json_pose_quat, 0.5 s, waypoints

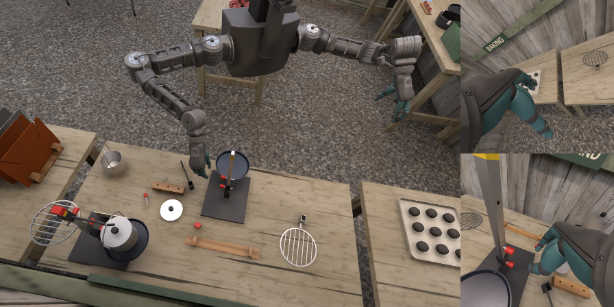R 526 -399 210, 15 28 -95, 87 -49 0, 19, tips 15 23 125, 15 71 126, 7 44 74, -10 40 66. L 556 325 419, 0 0 -100, -100 0 0, 96, tips 15 12 123, 23 -106 124, 6 -106 125, -10 -40 67. Base. Camera 968 -503 1063, -49 22 -84, 31 95 7
{"right": {"position": [0.526, -0.399, 0.210], "rotation": [0.081, -0.852, -0.498, -0.138], "gripper": 0.019, "thumb": [0.015, 0.023, 0.125], "index": [0.015, 0.071, 0.126], "middle": [0.007, 0.044, 0.074], "ring": [-0.010, 0.040, 0.066]}, "left": {"position": [0.556, 0.325, 0.419], "rotation": [0.000, 0.707, -0.707, 0.000], "gripper": 0.096, "thumb": [0.015, 0.012, 0.123], "index": [0.023, -0.106, 0.124], "middle": [0.006, -0.106, 0.125], "ring": [-0.010, -0.040, 0.067]}, "base": [0.000, 0.000, 0.000]}

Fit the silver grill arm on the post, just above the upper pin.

{"right": {"position": [0.526, -0.400, 0.210], "rotation": [0.081, -0.852, -0.498, -0.139], "index": [0.015, 0.070, 0.126], "ring": [-0.010, 0.040, 0.065]}, "left": {"position": [0.556, 0.324, 0.418]}, "base": [0.000, 0.000, -0.225]}
